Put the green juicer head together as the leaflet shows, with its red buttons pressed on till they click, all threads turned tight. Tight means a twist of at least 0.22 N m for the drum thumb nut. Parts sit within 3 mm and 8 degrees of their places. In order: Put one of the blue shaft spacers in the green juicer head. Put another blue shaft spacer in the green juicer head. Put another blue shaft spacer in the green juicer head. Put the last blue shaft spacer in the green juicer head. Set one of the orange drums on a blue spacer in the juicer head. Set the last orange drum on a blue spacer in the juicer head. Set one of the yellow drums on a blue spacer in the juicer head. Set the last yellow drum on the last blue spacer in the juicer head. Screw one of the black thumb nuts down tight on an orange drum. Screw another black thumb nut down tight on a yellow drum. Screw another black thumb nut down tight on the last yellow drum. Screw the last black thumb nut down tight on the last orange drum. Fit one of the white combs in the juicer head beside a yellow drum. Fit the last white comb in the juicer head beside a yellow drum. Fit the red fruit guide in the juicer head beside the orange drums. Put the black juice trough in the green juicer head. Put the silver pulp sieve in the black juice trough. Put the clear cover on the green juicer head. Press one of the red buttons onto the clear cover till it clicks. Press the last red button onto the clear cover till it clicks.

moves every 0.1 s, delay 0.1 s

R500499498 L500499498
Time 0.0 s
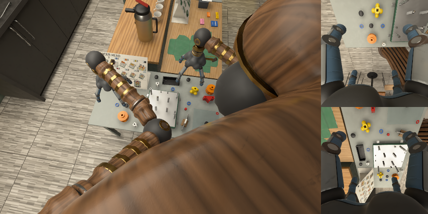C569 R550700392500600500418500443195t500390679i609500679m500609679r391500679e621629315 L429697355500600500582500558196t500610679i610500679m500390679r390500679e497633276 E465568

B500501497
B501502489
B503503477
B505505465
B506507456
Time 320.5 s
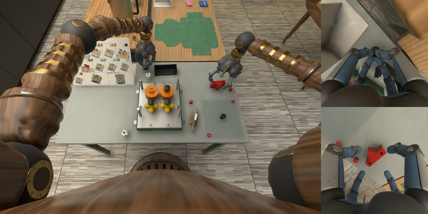C564 R597685390500600500490500599104t500438679i561500679m500562679r438500679e650595302 L473697430490599490500510600012t500516679i516500679m500484679r484500679e431583355 E500564

L500504499
L499505498500500500500
L498499498r499501501
Lr498502501
hold
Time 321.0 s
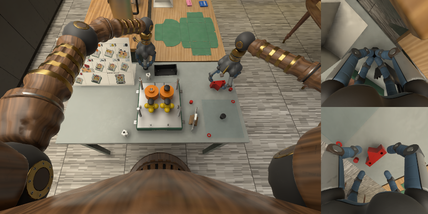C564 R597685390500600500490500599104t500438679i561500679m500562679r438500679e650595302 L473697431490599490500510600012t500516679i516500679m500484679r485499679e431584355 E500564

hold
Lr498502501
hold
hold
hold
L499500499t500499500r498501501
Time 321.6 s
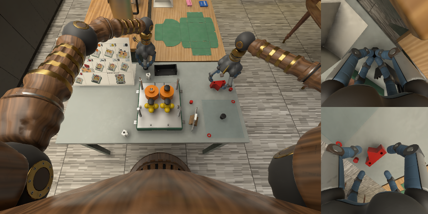C564 R597685390500600500490500599104t500438679i561500679m500562679r438500679e650595302 L473697431490599490500510600013t500516679i516500679m500484679r485500678e431584355 E500564

L501501499
L503500499
L506500499
L508500499
L509500500
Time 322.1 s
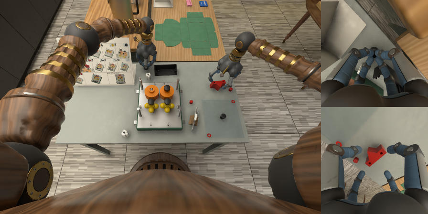C564 R597685390500600500490500599104t500438679i561500679m500562679r438500679e650595302 L475697431490599490500510599012t500515679i516500679m500484679r484501679e434585355 E500564

L508499500r501499500
L506499499t500501500
L503497499
L502494499
L500489499
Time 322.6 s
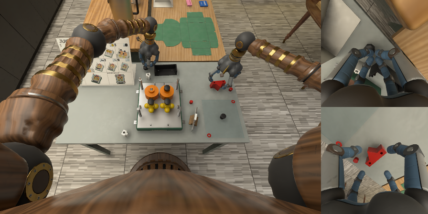C564 R597685390500600500490500599104t500438679i561500679m500562679r438500679e650595302 L479697432490599490500510599012t500516679i516500679m500484679r484500679e438585355 E500564

L499484498
L499482498
hold
L499496498
L499499498
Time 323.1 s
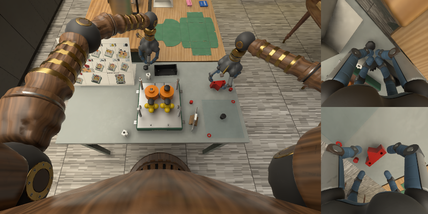C564 R597685390500600500490500599104t500438679i561500679m500562679r438500679e650595302 L479691432490599490500510600013t500516679i516500679m500484679r484500679e435581356 E500564

hold
hold
hold
L499499497
hold
hold
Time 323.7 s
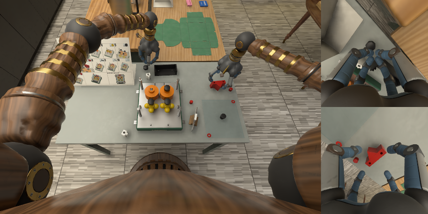C564 R597685390500600500490500599104t500438679i561500679m500562679r438500679e650595302 L479691432490599490500510600013t500516679i516500679m500484679r484500679e434581355 E500564

L498490498e505496502
L498479498e499487502
L496466499e494481503
L495458498e490478502
L493448498e488472502
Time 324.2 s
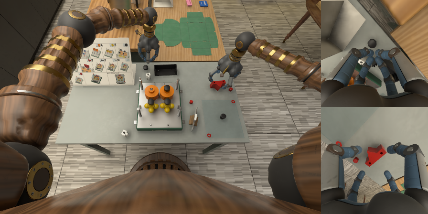C564 R597685390500600500490500599104t500438679i561500679m500562679r438500679e650595302 L478680431490599491500509600013t500516679i516500679m500484679r484500679e428571356 E500564

L492441497e487468501
L491438498e489467500
L491444498e493471499
L492472498
L493507497
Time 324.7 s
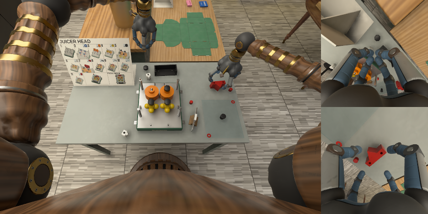C564 R597686390500600500490500599104t500438679i561500679m500562679r438500679e650595302 L474651431490599491500509600013t500516679i516500679m500484679r484500679e419554356 E500564

L496537498
L498555500e517537503
L499560499e520539502
L500556498e519540500
L499548497e518535499
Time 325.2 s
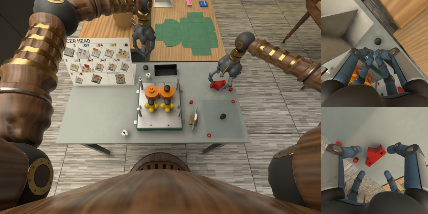C564 R597685390500600500490500599104t500438679i561500679m500562679r438500679e650595302 L473675430490599489500511599013t500516679i516500679m500484679r484500679e425571356 E500564

L499538498
L499526499
L499517498
L498508499
hold
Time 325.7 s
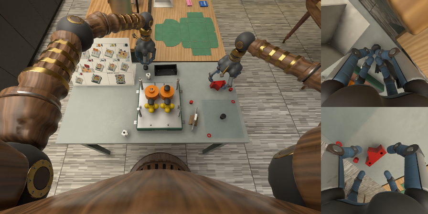C564 R597685390500600500490500599104t500438679i561500679m500562679r438500679e650595302 L473692430490599490500510599013t500516679i516500679m500484679r484500679e429580355 E500564

hold
hold
L499500498
L499503499
L499504499
L499504499500501500500
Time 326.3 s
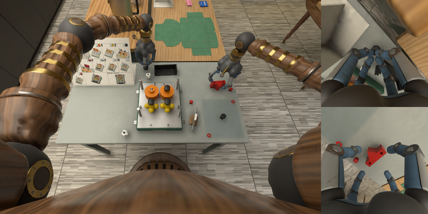C564 R597685390500600500490500599104t500438679i561500679m500562679r438500679e650595302 L473693431490599490500510599013t500516679i516500679m500484679r484500679e429581355 E500564

L499504499
L499505499
L499505499
L499504499
L500504498
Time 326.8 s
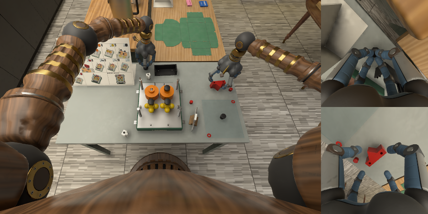C564 R597685390500600500490500599104t500438679i561500679m500562679r438500679e650595302 L473697431490599490500510599013t500516679i516500679m500484679r484500679e431584355 E500564

L500504498
L499505498
L499499498
L497498498r497500501
Lr497500501
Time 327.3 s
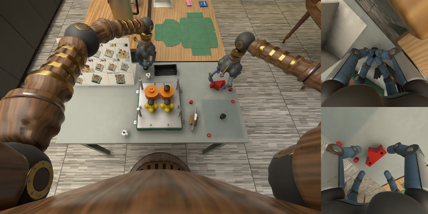C564 R597685390500600500490500599104t500438679i561500679m500562679r438500679e650595302 L473697431490599490500510600013t500516679i516500679m500484679r485500678e431585355 E500564

hold
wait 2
L499500498
L500501498
L501501499
L503500499r498500502
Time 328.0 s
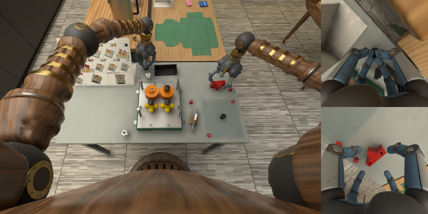C564 R597685390500600500490500599104t500438679i561500679m500562679r438500679e650595302 L473698431490599490501510599013t500516679i516500679m500484679r486500678e432585355 E500564

L507500500r497500502
L509500501
L509500501r499500501
L506498500r501500500
L502494499r501500499
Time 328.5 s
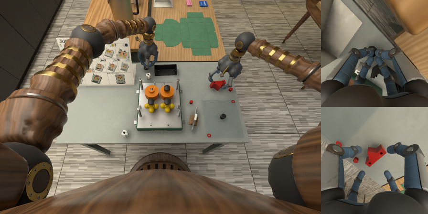C564 R597685390500600500490500599104t500438679i561500679m500562679r438500679e650595302 L477698432490599490501510599013t500516679i516500679m500484679r483500680e437587354 E500564

L500490499
L499485499
L499482498
L499487498
hold
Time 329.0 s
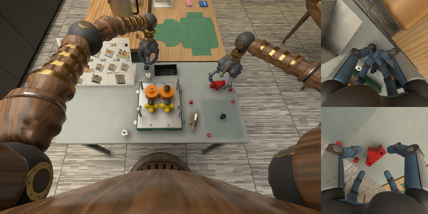C564 R597685390500600500490500599104t500438679i561500679m500562679r438500679e650595302 L478691432490599490501510600013t500516679i516500679m500484679r484500679e434582355 E500564

hold
hold
L498499498500499500500t500506500i506500500m500494500r494500500
L498499498501497500500t500511500i511500500m500488500r488500500
L498499497502495501500t500514500i515500500m500485500r485500500
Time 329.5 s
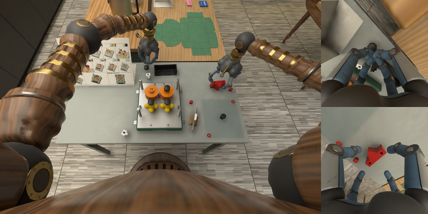C564 R597685390500600500490500599104t500438679i561500679m500562679r438500679e650595302 L478691432490599490499510599018t500519679i518500678m500482679r482500678e434582355 E500564

L497499497502493501500e503498500
L496499496503489502500
L495499496504486503500
L495500495503485503500
L495500495503485503500
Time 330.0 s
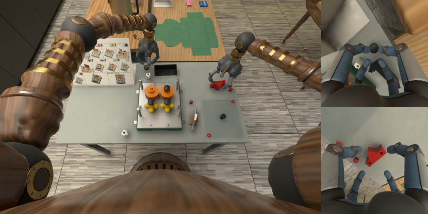C564 R597685390500600500490500599104t500438679i561500679m500562679r438500679e650595302 L476692431488599493479504598043t500531679i531500679m500469679r469500679e430580355 E500564

L495500496503487503500
L496500497502491503500
L498499498501494502500
L499499498500497501500
hold
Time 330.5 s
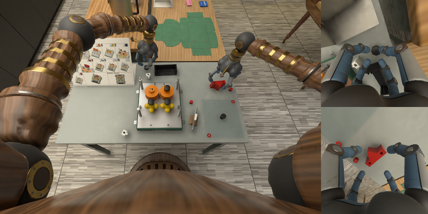C564 R597685390500600500490500599104t500438679i561500679m500562679r438500679e650595302 L475692430484599494461499592043t500531679i532500679m500469679r469500679e430579356 E500564

hold
hold
L499502498501500500500t500501500i501500500m500499500r499500500
L499507499503500500500e505503500
L498512499504499500500
L498514499505499501500
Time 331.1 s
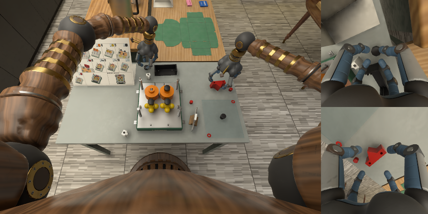C564 R597685390500600500490500599104t500438679i561500679m500562679r438500679e650595302 L474694430484599497461497592045t500532679i532500679m500468679r468500679e430579356 E500564

L498515499
L498513499
L499509498
L500505498
hold
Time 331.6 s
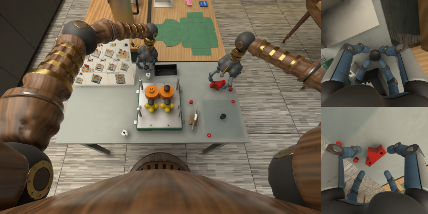C564 R597685390500600500490500599104t500438679i561500679m500562679r438500679e650595302 L474702430483598500460493591045t500532679i532500679m500468679r468500679e431584355 E500564

hold
hold
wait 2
L499499500
hold
hold
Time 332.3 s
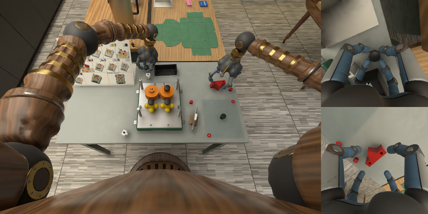C564 R597685390500600500490500599104t500438679i561500679m500562679r438500679e650595302 L474702431483598500460493591045t500532679i532500679m500468679r468500679e432584355 E500564

hold
Lt500495500i496500500m500505500r504500500
hold
Lt500495500i496500500m500506500r504500500
Lt500495500i495500500m500506500r505500500
Lt500499500m500501499
Li499500500m500502499r501500500
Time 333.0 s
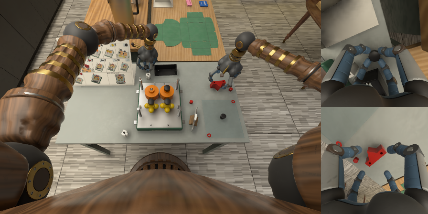C564 R597685390500600500490500599104t500438679i561500679m500562679r438500679e650595302 L474702431483598500460493591036t500527680i528500679m500472680r472500679e432584355 E500564

L499499498t500495497i495500497m500508496r505500497
Lt500491496i490500495m500513495r510500495
Lt500490495i487500493m500516493r513500493
hold
hold
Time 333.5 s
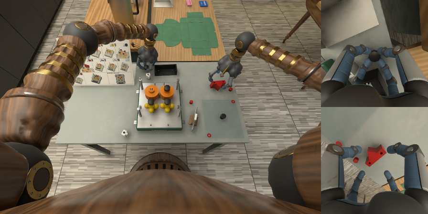C564 R597685390500600500490500599104t500438679i561500679m500562679r438500679e650595302 L474702431483598500460493591033t500526679i526499678m500474679r473501678e431584355 E500564

Li489501495r512499494
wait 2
L500498500500501500500
L502497501500503500500
L505497503501505500500
L507498504501507500500
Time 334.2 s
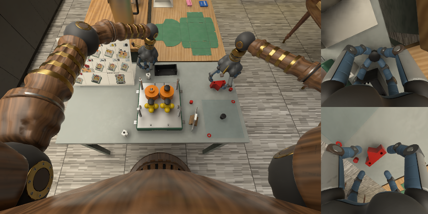C564 R597685390500600500490500599104t500438679i561500679m500562679r438500679e650595302 L475701432483598501464493593033t500526679i526500678m500474679r473501678e433584355 E500564

L507499504500507499500
L506500504500506499500
L504501502500504500500
hold
L500500498501501500500
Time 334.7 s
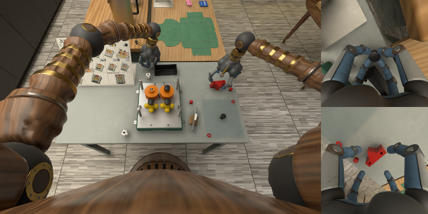C564 R597685390500600500490500599104t500438679i561500679m500562679r438500679e650595302 L478702434483599502473493596033t500526679i526500678m500474679r473501678e437586355 E500564

hold
hold
L498499499
Lt500493497i492501497m500511495r509499496
Lt500498499i497500499m500504499r503500499
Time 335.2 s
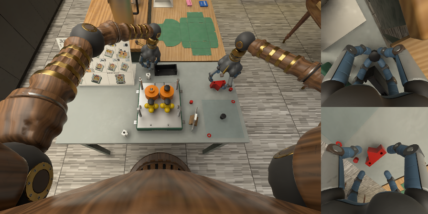C564 R597685390500600500490500599104t500438679i561500679m500562679r438500679e650595302 L478702434483599503473493596033t500526679i526500678m500474679r473501678e436585355 E500564

Lt500501500i501500500m500499500r499500500
Lt500501500m500499500r499500500
Lt500502500i502500500m500498500r498500500
Lt500502500m500498500r498500500
Lt500503499i503500499m500496499r496500499
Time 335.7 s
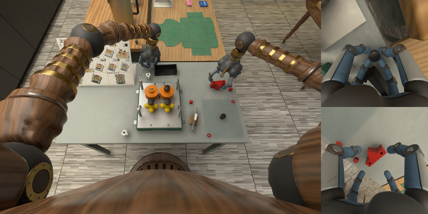C564 R597685390500600500490500599104t500438679i561500679m500562679r438500679e650595302 L478702434483599503473493596038t500529679i529500678m500471680r471501679e436585355 E500564

Lt500503500r497500500
Li501500500m500497500r498500500
Li501500501
Lt500501500i501500501
hold
L499499499499502499500
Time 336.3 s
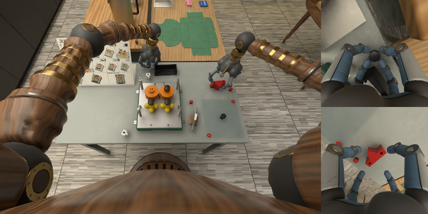C564 R597685390500600500490500599104t500438679i561500679m500562679r438500679e650595302 L478702434483599503473493596045t500532679i531500678m500468679r468501678e436585355 E500564

L499499499499506496500
L498499498498510494500i501500500e494502499
L497499498498512493500
L498500499498513492500
L498501498497512492500
